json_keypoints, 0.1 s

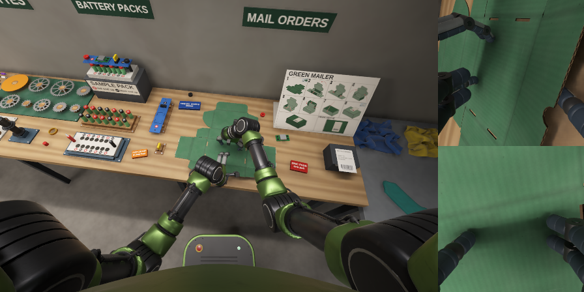R 594 -59 20, 13 -6 -99, -26 -97 2, 75, tips 0 -47 145, 12 45 147, -12 45 147. L 465 -33 56, 68 -29 -67, -71 -7 -70, 87, tips 0 53 145, 12 -50 147, -12 -50 147. Base. Head 0 60. Camera 95 0 878, 50 0 -87, 0 -100 0
{"right": {"points": [578.2, -51.8, 139.1, 606.3, -13.0, 19.3, 582.1, -104.8, 21.5], "thumb": [0.0, -46.8, 145.4], "index": [11.5, 45.1, 146.9], "middle": [-11.5, 45.4, 146.6]}, "left": {"points": [382.6, 1.1, 136.8, 426.7, -37.2, 19.2, 502.8, -29.2, 93.4], "thumb": [0.0, 53.4, 145.2], "index": [11.5, -50.3, 146.7], "middle": [-11.5, -50.3, 146.7]}, "base": [0.0, 0.0, 0.000], "head": [0.001, 1.050]}

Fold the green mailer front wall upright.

{"right": {"points": [574.2, -52.8, 122.2, 602.0, -12.3, 2.1, 576.6, -107.8, 4.7], "thumb": [0.0, -49.9, 146.4], "index": [11.5, 45.8, 146.9], "middle": [-11.5, 45.6, 147.7]}, "left": {"points": [384.0, 1.1, 138.6, 428.2, -37.2, 21.2, 503.9, -29.3, 94.8], "thumb": [0.0, 52.8, 145.2], "index": [11.5, -50.0, 146.9], "middle": [-11.5, -50.0, 146.9]}}
